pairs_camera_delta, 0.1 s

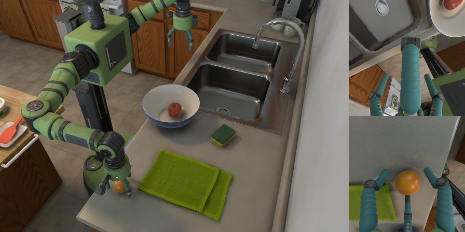R -187 250 963, 0 72 70, -99 8 -8, 83. L 37 -328 1239, 1 71 70, -40 64 -65, 102. Camera 873, -1 -71 -70

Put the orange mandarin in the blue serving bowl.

R: position x=+0 y=+0 z=+0 grip=-18 | L: position x=+0 y=+0 z=+0
